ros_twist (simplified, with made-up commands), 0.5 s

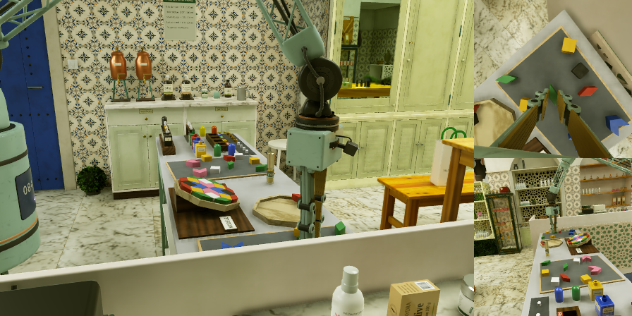R 800 -333 814, 0 0 -100, -74 -67 0, 23. Camera 449 -1046 1204, 23 93 -27, 97 -24 1

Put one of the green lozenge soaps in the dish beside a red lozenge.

twist: {linear: {x: 0.030, y: 0.183, z: 0.052}, angular: {x: 0.00, y: 0.00, z: 0.19}}
gripper: {position: 0.000}
